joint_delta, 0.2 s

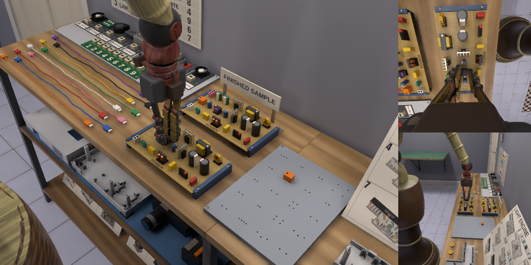R joints -2 22 40 91 1 27 98, 556 23 46, -1 0 -100, -99 11 1, 17. Torso joints 261. Camera 45 -475 668, 60 46 -65, 62 -78 1

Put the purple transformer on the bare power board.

R500504502498500495500483
